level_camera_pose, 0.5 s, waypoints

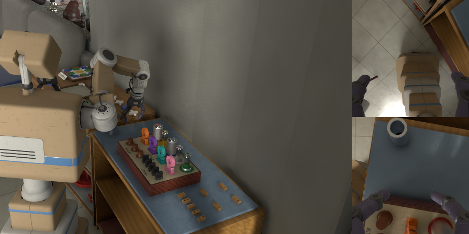R -165 921 1746, -14 97 20, 80 0 60, 66, tips 0 -42 146, 0 41 146. L -562 824 1691, 0 100 0, 100 0 -5, 126, tips 0 75 146, 0 -74 147. Base. Camera 1079, 3 46 89, 100 -6 0
R459730686486597520580500560066t500500500i500500500 L360706673500600500600500495126t500500500i500500500 B500500500

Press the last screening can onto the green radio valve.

R430744710467592520552500585067i500501500
